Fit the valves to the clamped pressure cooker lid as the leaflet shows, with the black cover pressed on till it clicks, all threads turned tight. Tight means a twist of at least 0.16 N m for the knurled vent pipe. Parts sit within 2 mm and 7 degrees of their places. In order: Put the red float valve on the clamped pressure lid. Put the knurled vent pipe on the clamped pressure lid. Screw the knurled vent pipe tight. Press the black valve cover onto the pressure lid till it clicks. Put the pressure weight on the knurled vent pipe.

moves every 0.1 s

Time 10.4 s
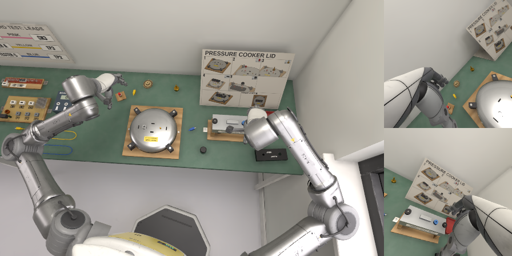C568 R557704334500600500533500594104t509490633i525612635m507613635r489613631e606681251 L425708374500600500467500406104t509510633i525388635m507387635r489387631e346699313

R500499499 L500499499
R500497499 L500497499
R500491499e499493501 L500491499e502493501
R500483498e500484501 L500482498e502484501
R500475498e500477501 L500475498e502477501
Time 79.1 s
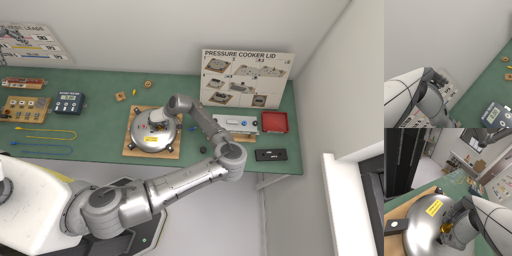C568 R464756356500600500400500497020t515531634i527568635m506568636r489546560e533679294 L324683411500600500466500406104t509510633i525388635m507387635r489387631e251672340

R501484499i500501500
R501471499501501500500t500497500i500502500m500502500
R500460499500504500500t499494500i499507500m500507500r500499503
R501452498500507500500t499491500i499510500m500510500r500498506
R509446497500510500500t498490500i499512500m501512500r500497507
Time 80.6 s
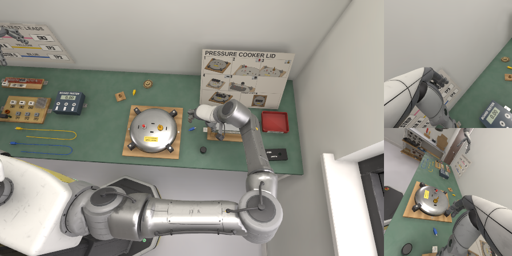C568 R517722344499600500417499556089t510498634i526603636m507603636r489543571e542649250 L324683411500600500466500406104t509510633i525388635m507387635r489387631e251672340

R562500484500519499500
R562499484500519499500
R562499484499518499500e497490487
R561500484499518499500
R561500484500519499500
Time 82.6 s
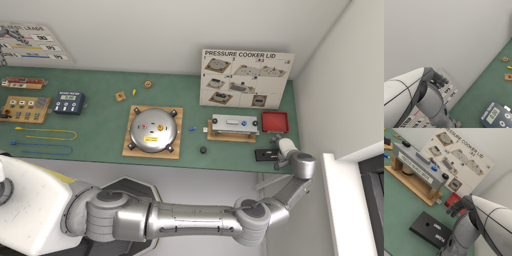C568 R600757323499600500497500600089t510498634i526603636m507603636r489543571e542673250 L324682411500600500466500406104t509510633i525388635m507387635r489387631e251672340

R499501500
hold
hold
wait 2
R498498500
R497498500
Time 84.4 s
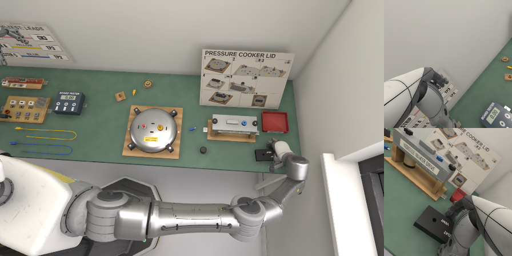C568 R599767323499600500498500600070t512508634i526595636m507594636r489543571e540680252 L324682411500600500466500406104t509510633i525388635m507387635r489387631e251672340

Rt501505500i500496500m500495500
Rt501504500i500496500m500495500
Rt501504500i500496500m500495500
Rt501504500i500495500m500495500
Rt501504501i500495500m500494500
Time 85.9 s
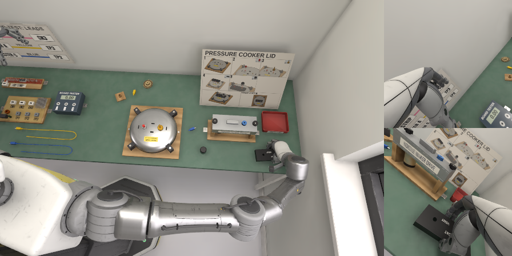C568 R599766324500600500498500600049t513517634i526583635m507583635r489544566e541679252 L324682411500600500466500406104t509510633i525388635m507387635r489387631e251672340

R499455499500492500500t505547483r500501497
R498447499500486500500t505547483m499475491r500501497
R499440499500481500500t505547484i497476494r500501497
R498435500500478500500t505547484r500501497
R488437502500476501500t505547483
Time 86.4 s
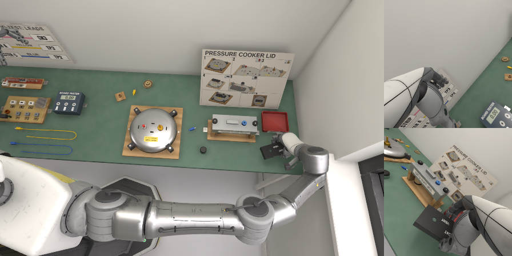C568 R599738324501600500472500596049t513517634i527583635m508583635r489545562e543665252 L324682411500600500466500406104t509510633i525388635m507387635r489387631e251672340

R476442505500475501500t505547483r500501498
R460458508500473501500t505547483r500501499
R446474511499471501500t505547483
R437488513499470501500t506547483m498474491
R435495515500469501500t506547483
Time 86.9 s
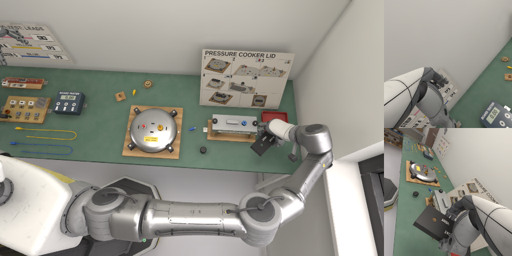C568 R577720328502600500430501572049t513517634i526583635m508583635r489546560e543652250 L324682411500600500466500406104t509510633i525388635m507387635r489387631e251672340

R435499515500468502500t506547483e500495511
R436498514500467502500t506547484
R436498514500467502500t506547484
R436499514500466501500t506547484
R436499515500466501500t506547483
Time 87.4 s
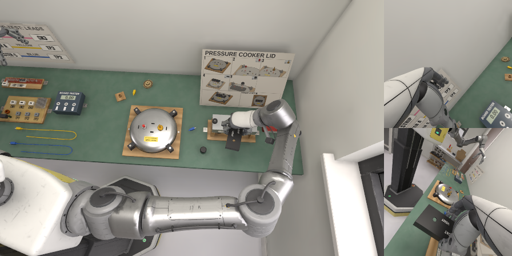C568 R545720336501600500402501521049t513517634i526583635m507583635r489546560e543651257 L324682411500600500466500406104t509510633i525388635m507387635r489387631e251672340

R436499515499466501500t506547483
R436499514499466501500t506547483
R436499514499466501500t506547484
R435499514500467501500t506547484
R435499514500467501500t506547484e490508549
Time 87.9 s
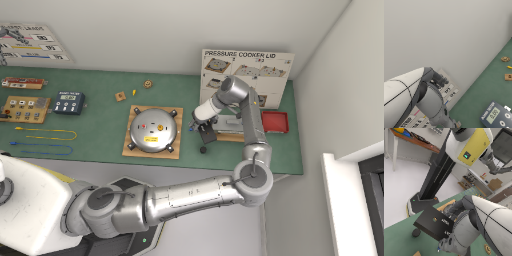C568 R512720344501600500408501462049t513517634i526583635m507583635r489546560e541655275 L324683411500600500466500406104t509510633i525388635m507387635r489387631e251672340

R436498514499468501500t506547484
R436498514499469501500t506547483
R436499514500470501500t506547483
R436500514500471500500t506547483
R437503513500472500500t506547484
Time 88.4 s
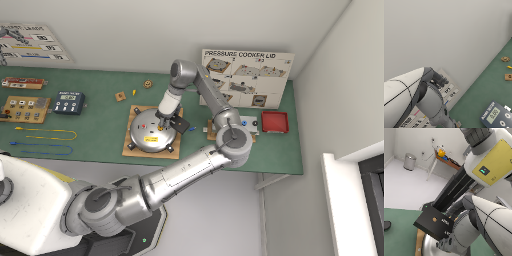C568 R479720351500600500443500418049t513517634i526583635m507583635r489546560e531660303 L324683411500600500466500406104t509510633i525388635m507387635r489387631e251672340

R439509513500473501500t506547483
R449524511500476501500t506547483
R461538508500479500500t506547483
R477543503501482500500t506547483
R489540500501486501500t506547483
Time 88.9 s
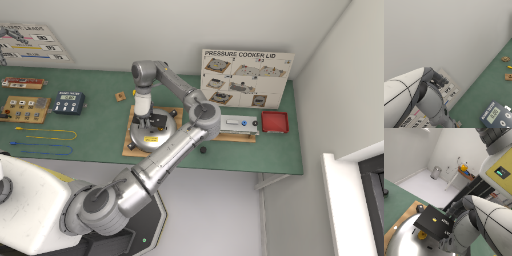C568 R455734357501600499482499402049t513517634i526583635m507583635r489546560e513669325 L324683411500600500466500406104t509510633i525388635m507387635r489387631e251672340

R496532499501490501500t506547483
R498524499501493500500t506547483
R499516499t506547483
R499510499t506547483
R501505499t506547483
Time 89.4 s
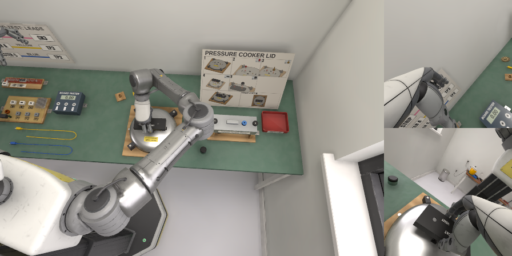C568 R453747357500600500493500400049t513517634i526583635m507583635r489546560e509676328 L324683411500600500466500406104t509510633i525388635m507387635r489387631e251672340

Rt506547483
Rt506547483
Rt506547483
Rt506547483
Rt506547483
Rt506547483m499474490
R502499498t506547483
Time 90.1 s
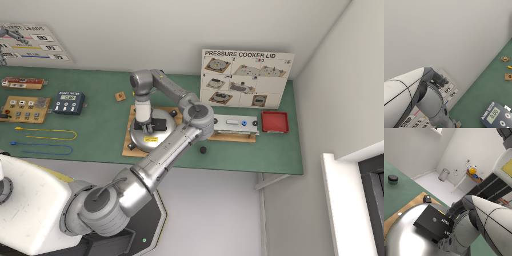C568 R453747357500600500492500400049t513517634i526583635m507583635r489546560e509676327 L324683411500600500466500406104t509510633i525388635m507387635r489387631e251672340

Rt506547483
Rt506547483
Rt506547483
Rt506547483
R500500499t506547483
R501502499t506547483
R502503499t506547483
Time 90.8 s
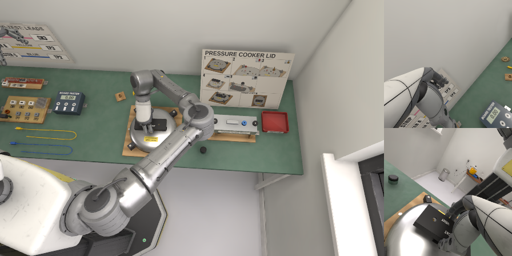C568 R454748357500600500493500400049t513517634i526583635m507583635r489546560e509676327 L324683411500600500466500406104t509510633i525388635m507387635r489387631e251672340

R501504499t506547483
R500504499t506547483
R500504499t506547483
R501504499t507547483
R501505499t507547484
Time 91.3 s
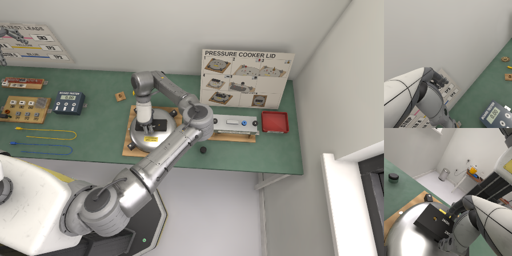C568 R454750357500600500492500400049t513517634i526583635m507583635r489546560e509677327 L324683411500600500466500406104t509510633i525388635m507387635r489387631e251672340

R501506499t507547484
R500506499t507547483
R500507499t507547483
R501499499t507547484
Rt507547484
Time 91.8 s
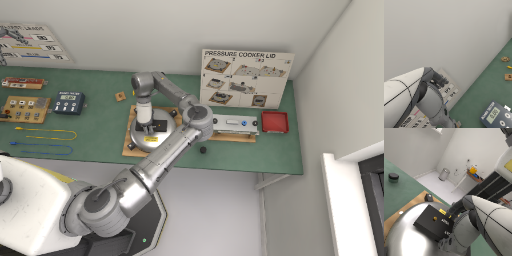C568 R454751357501600500492500400049t513517634i526583635m507583635r489546560e509678327 L324683411500600500466500406104t509510633i525388635m507387635r489387631e251672340

Rt507547483
Rt507547483
R500499499t507547484
Rt507547484
Rt507547483
R500500499t507547483
R500501499t507547484
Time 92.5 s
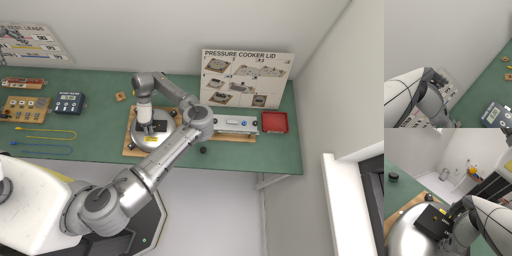C568 R454751357500600500492500400049t513517634i526583635m507583635r489546560e509678327 L324683411500600500466500406104t509510633i525388635m507387635r489387631e251672340

R500502499t507547484
R500502499t507547484
R500502499t507547483
Rt507547484
R501501499t507547484
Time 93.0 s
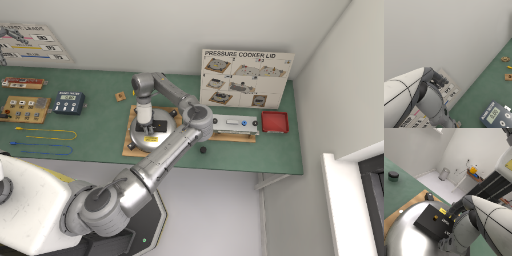C568 R454752357500600500492500400049t513517634i526583635m507583635r489546560e508678327 L324683411500600500466500406104t509510633i525388635m507387635r489387631e251672340

Rt507547484
R501501499t507547484
Rt507547484
R500501499t507547484
R500501500t507547484
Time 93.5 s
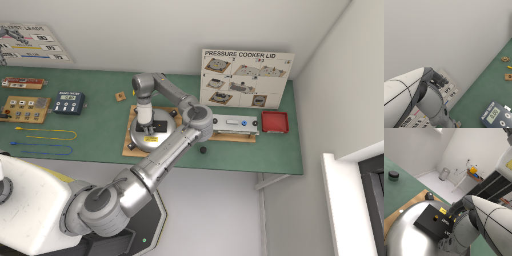C568 R454753357500600500492500400049t513517634i526583635m507583635r489546560e508679327 L324683411500600500466500406104t509510633i525388635m507387635r489387631e251672340

R500502499t507547484
R501502499t507547484
Rt507547484
Rt507547484
R500500499t507547484
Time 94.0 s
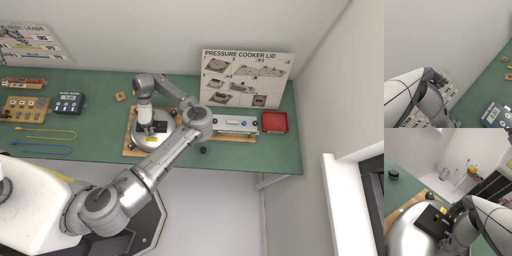C568 R454754357500600500492500400049t513517634i526583635m507583635r489546560e508679327 L324683411500600500466500406104t509510633i525388635m507387635r489387631e251672340

R500501499t507547484
Rt507547484
R501501499t508547484
Rt508547484
Rt508547484
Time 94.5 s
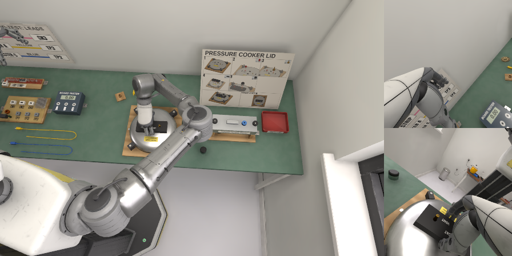C568 R454754357500600500492500400049t513517634i526583635m507583635r489546560e508680327 L324683411500600500466500406104t509510633i525388635m507387635r489387631e251672340

R500501500t508547484
Rt508547484
Rt508547484m498473490
R501501499t508547484
Rt508547484
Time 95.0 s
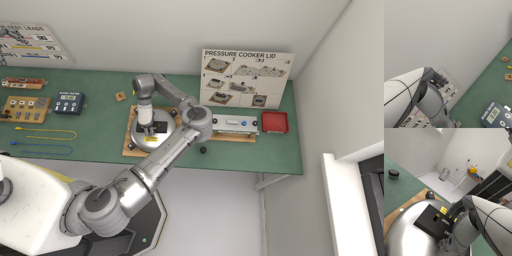C568 R454755357500600500492500400049t513517634i526583635m507583635r489546560e508680327 L324683411500600500466500406104t509510633i525388635m507387635r489387631e251672340

Rt508547484
R500500500t508547484
R500501500t508547484
Rt508547484
Rt508547484
Rt508547484
R500501499t507546484
R500502499t507546484
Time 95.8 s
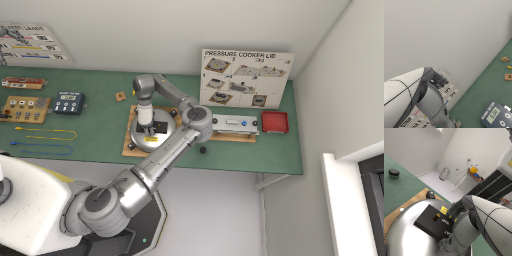C568 R454755357500600500492500400049t513517634i526583635m506583635r489546560e508680327 L324683411500600500466500406104t509510633i525388635m507387635r489387631e251672340

R500503499t507547484
R500503498t507547484
R501502498t507547484
Rt507547484
R500501499t507547484
R500500499t507547484
R501500499t507547484
Rt507547484
R501498498t507547484
R500498498t507547484
R500500499t507547484
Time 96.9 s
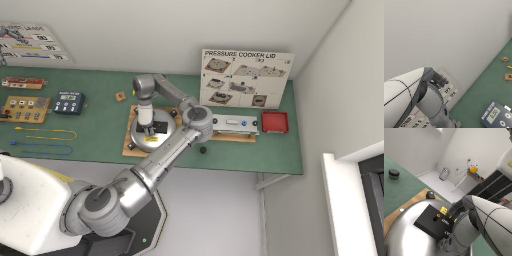C568 R454755357500600500492500400049t513517634i526583635m506583635r489546560e508680327 L324683411500600500466500406104t509510633i525388635m507387635r489387631e251672340

R500502499t507547484
Rt507547484
R500502498t507547484
Rt507547484
R500500499t507547484
R499500499t507547484
Rt507547484
R499499499t507547484
R500499500t507547484
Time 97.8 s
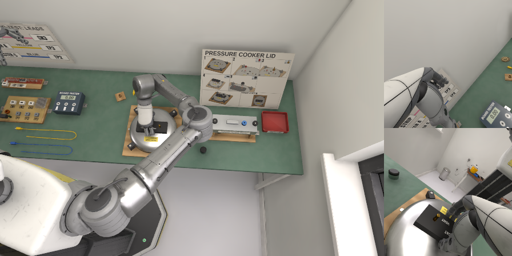C568 R454755357500600500492500400049t513517634i526583635m506583635r489546560e508680327 L324683411500600500466500406104t509510633i525388635m507387635r489387631e251672340

Rt507547484
R500500499t507547484
R500501499t507547484
R501502499t507547484
R500502500t506547484
R499501500t506547484
R500500501t506547484
R501500500t506547484
R502500499t506546484m500473489
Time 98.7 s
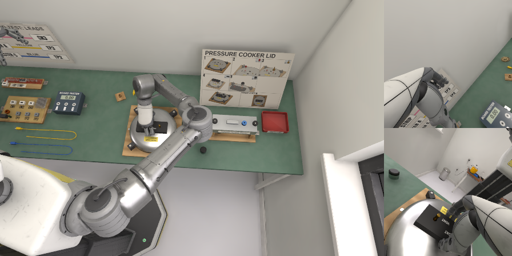C568 R454755357500600500492500400049t513517634i526583635m506583635r489546560e508680327 L324683411500600500466500406104t509510633i525388635m507387635r489387631e251672340

Rt506546484
R501501499t506547484
R501502499t506547484
R501502500t506547484
R502501501t506547484
R502500501t506546484
R502500498t506546484
Rt506546484
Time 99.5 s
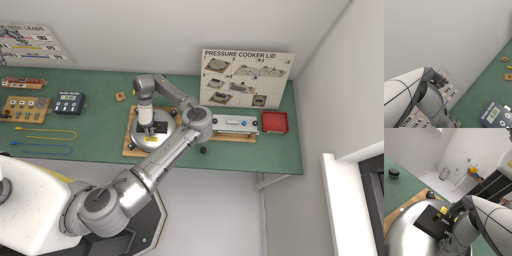C568 R454755357500600500492500400049t513517634i526583635m508583635r489546560e508680327 L324683411500600500466500406104t509510633i525388635m507387635r489387631e251672340

R501501498t506547484
R501502498t506547484
Rt507547484
R502502499t507547484m498474490
R503500498t507547484
Rt507547484
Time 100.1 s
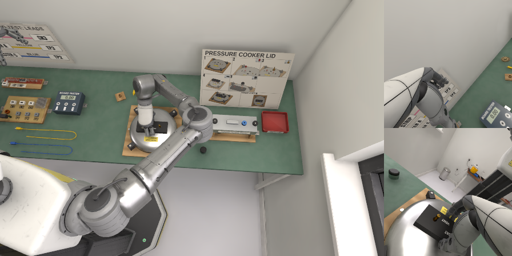C568 R454755357500600501492500400049t513517634i526582635m507583635r489546560e509680327 L324683411500600500466500406104t509510633i525388635m507387635r489387631e251672340

Rt507547484
R502499498t507547484
R501500498t507547484
Rt507547484
R501501498t507547484
R501502498t507547484
Rt507547484
Rt507547484
R501501498t507547484
R500500497t506547484
Rt506547484
R499499498t506547484
Rt506547484
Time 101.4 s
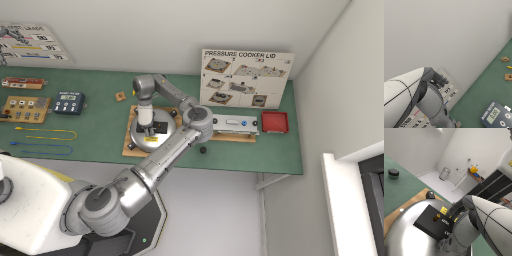C568 R454755357500600501492501400049t513517634i526582635m507582635r489546560e509680327 L324683411500600500466500406104t509510633i525388635m507387635r489387631e251672340

R500500498t506547484
Rt506547484
R501501498t506547484
R501502498t506547484
R500502498t506547484
R499501498t506547484
R498500498t506547484
R500500499t506547484
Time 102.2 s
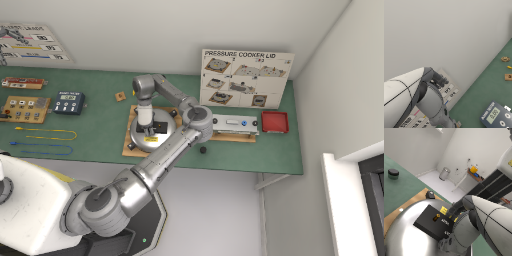C568 R454755357500600500492501400049t513517634i526582635m507582635r489546560e508680327 L324683411500600500466500406104t509510633i525388635m507387635r489387631e251672340

Rt506547484
R501501499t506547484
Rt506547484
R501502499t506547484
R500502500t506547484
R499500501t506547484
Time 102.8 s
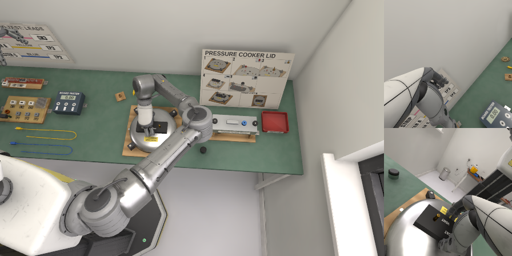C568 R454755357500600500492500400049t513517634i526582635m507583635r489546560e508680327 L324683411500600500466500406104t509510633i525388635m507387635r489387631e251672340

R498500501t506547484
R498500501t506547484
R499499501t506547484
R500499500t506547484
R501500500t506547484
Rt506547484
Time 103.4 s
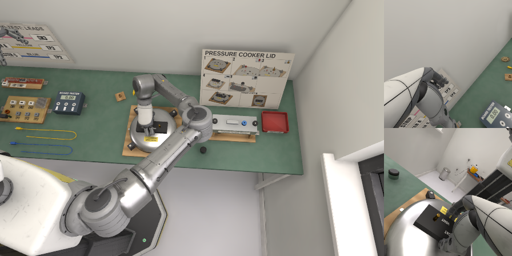C568 R454755357500600500492500400049t513517634i526583635m507583635r489546560e508680327 L324683411500600500466500406104t509510633i525388635m507387635r489387631e251672340

R501501499t506547484
Rt506547484
R500502500t506547484
R500501502t506547484
R500500502t506547484
R501500500t506546484
R501500499t506546484
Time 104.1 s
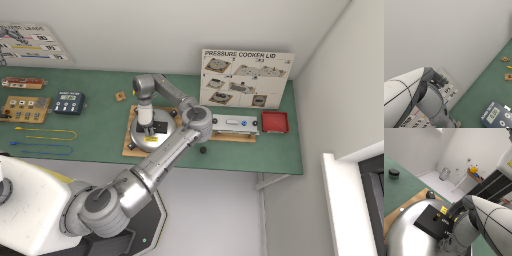C568 R454755357500600500492500400049t513517634i526583635m507583635r489546560e508680327 L324683411500600500466500406104t509510633i525388635m507387635r489387631e251672340

R501501499t506546484
Rt506547484
R501502499t506547484
R501501500t506547484
R502500501t506547484
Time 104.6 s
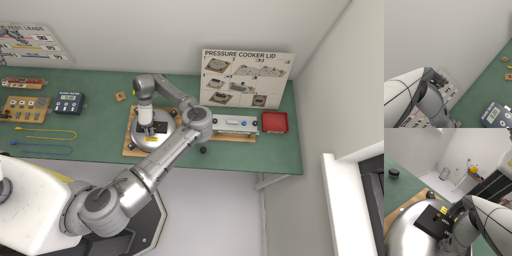C568 R454755357500600500492500400049t513517634i526583635m507583635r489546560e508680327 L324683411500600500466500406104t509510633i525388635m507387635r489387631e251672340

R502500502t506547484
R503499502t506546484
R502498500t506546484
R501500499t506546484
R501501499t506547484
R501501499t506547484
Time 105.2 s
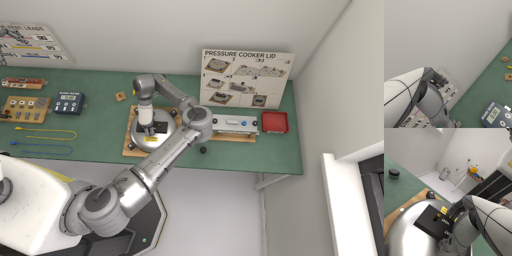C568 R454755357500600500492500400049t513517634i526583635m507583635r489546560e508680327 L324683411500600500466500406104t509510633i525388635m507387635r489387631e251672340

R501502499t506547484
Rt506547484
R502501499t506547484
R503500500t506547484
R504500500t506547484
R504499499t506546484
R502499498t506546484
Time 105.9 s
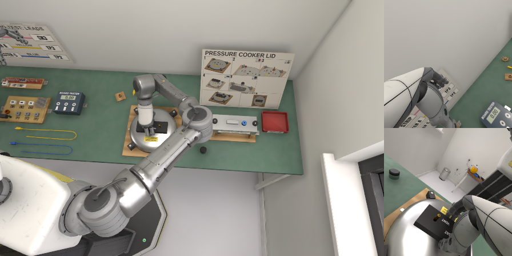C568 R454755357500600500493500400049t513517634i526583635m506583635r489546560e509680327 L323683411500600500466500406104t509510633i525388635m507387635r489387631e251672340

R501500498t506547484
R501501498t506547484
R501502498t506547484
Rt506547484
R502502498t506547484
R503501498t506547484
R503500497t506547484
R501501498t506547484
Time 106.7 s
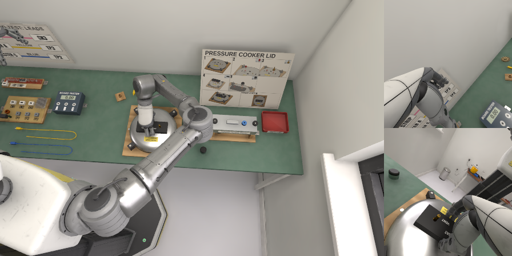C568 R454755357500600501492501400049t513517634i526582635m506582635r489546560e509680326 L324683411500600500466500406104t509510633i525388635m507387635r489387631e251672340

Rt505547484
R501502498t505547484
Rt505547484
Rt505547484
Rt505547484
R501500497t505547484
R502500496t505547484
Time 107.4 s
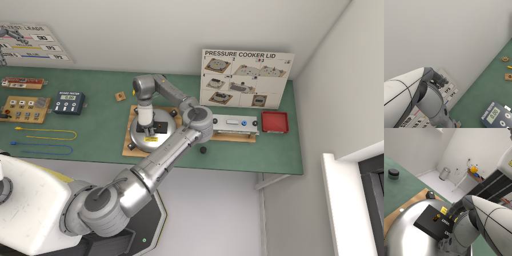C568 R454755357500600501492501400049t513517634i526582635m506582634r489546560e509680326 L324683411500600500466500406104t509510633i525388635m507387635r489387631e251672340

Rt505547484
R500499497t505547484
R500499498t505547484
R500500498t505548484
R500501498t505547484
R500502498t505547484
Rt505547484
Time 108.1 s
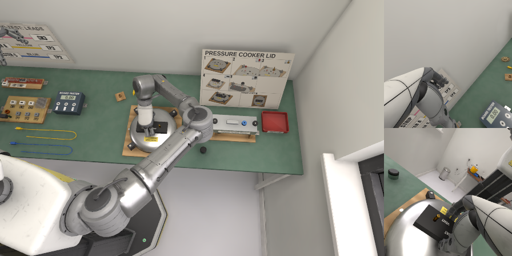C568 R454755357500600501492501400049t513516634i526582635m507582634r489546560e509680326 L324683411500600500466500406104t509510633i525388635m507387635r489387631e251672340

R500502497t505547484
R499501497t505547484
R499500498t505548484
R500500499t505548484i497478495
R500501499t505548484
Rt505548484
R500502499t505548484
Rt505548484
R498501498t505548484
R499500499t505547484
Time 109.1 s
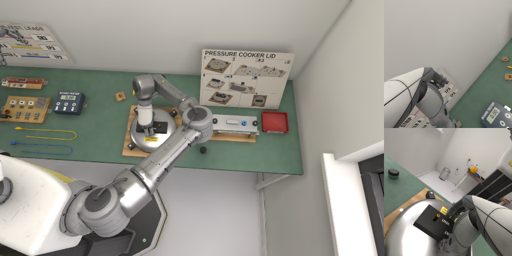C568 R454755357500600501492501400049t513516634i525582635m507582634r489546560e508680327 L324683411500600500466500406104t509510633i525388635m507387635r489387631e251672340

R500501499t505548484
R501501499t505548484
Rt505548484
Rt505548484
R500501499t505548484
R498500499t505548484
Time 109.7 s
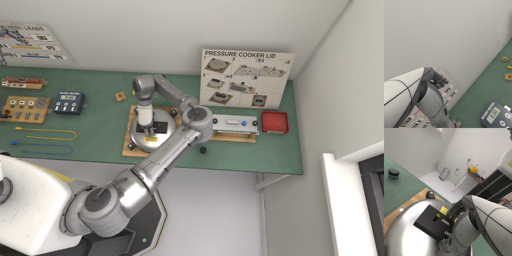C568 R454755357500600500492500400049t513516634i525582635m506582634r489546560e508680327 L324683411500600500466500406104t509510633i525388635m507387635r489387631e251672340

R497500500t505548484
R497499500t505547484
R497498500t505548484
R499499499t505548484
R500500499t505548484
R500501499t504548484
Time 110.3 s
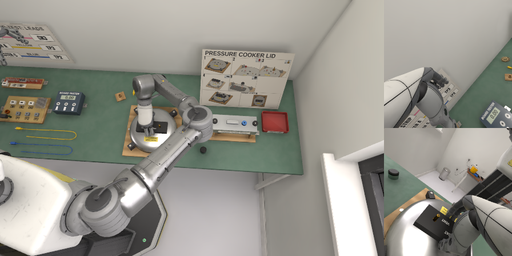C568 R454755357500600500492500400049t513517634i525582635m506582634r489546560e508680327 L324683411500600500466500406104t509510633i525388635m507387635r489387631e251672340

Rt504548484
R500502499t504548484
R499502499t504548484
R498500501t504548484
R499500500t504547484
R500500499t504547484
R501501499t504547484
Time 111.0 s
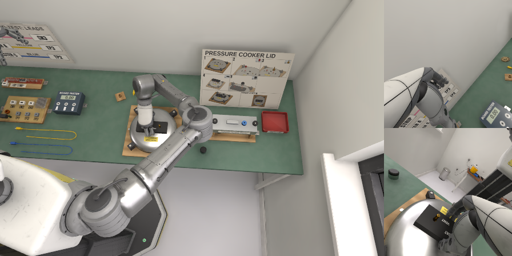C568 R454755357500600500492500400049t513517634i525582635m506582634r489546560e508680327 L324683411500600500466500406104t509510633i525388635m507387635r489387631e251672340

Rt504547484
R500502499t504547484
Rt504547484
R500500501t504547484
R500500500t504547484
R501501500t504547484
R501501499t504547484
Rt503547484
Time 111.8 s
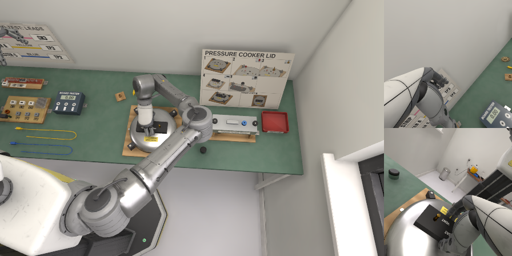C568 R454755357500600500492500400049t513517634i525582635m506582634r489546560e508680327 L324683411500600500466500406104t509510633i525388635m507387635r489387631e251672340

Rt503547484
Rt503547484
Rt503547484
Rt503547484
R501502500t503547484
R501504499t503547484
R501506499t503547484
R501508499t503547484
R501510499t503547484
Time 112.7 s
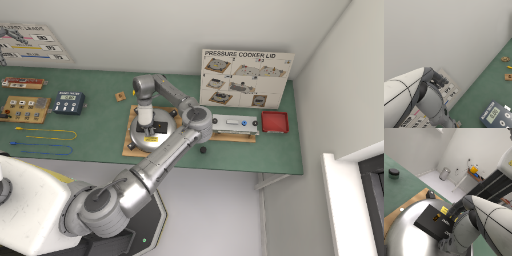C568 R454756357500600500492500400049t513517634i525582635m506582634r489546560e508680327 L324683411500600500466500406104t509510633i525388635m507387635r489387631e251672340

R501512499t505547484i498477494m500476493
Rt505547484
R501509500t505547484
R501505500t505547484
R501501500t505547484
